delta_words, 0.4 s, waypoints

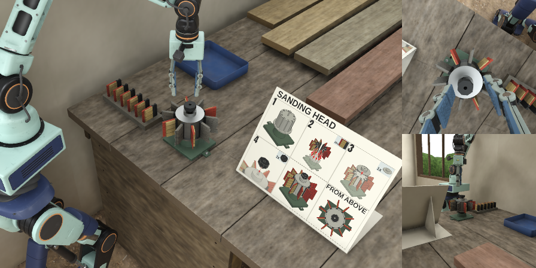R -22 853 1127, -2 100 1, -100 -2 -1, 54. Base. Camera 1105, 2 68 74, 100 -3 0

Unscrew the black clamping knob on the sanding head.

R right 18 down 38 away 22 cw 18 B500500500
